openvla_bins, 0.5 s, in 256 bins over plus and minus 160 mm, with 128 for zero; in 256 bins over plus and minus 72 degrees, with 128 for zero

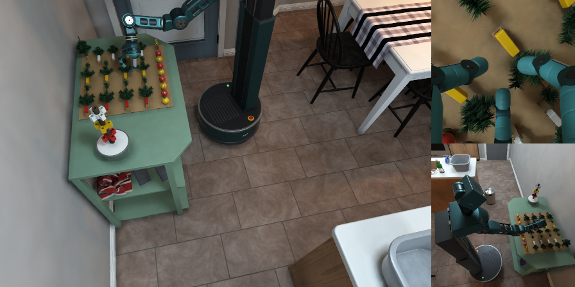R -480 -431 1594, -32 60 73, -53 -76 39, 38, tips 0 -27 152, 24 14 152, -24 14 152. Base. Camera 2048, 2 -53 -85

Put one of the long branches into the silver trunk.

157 162 102 114 149 128 66 128 128 128 128 128 128 128 128 128 128 128 128
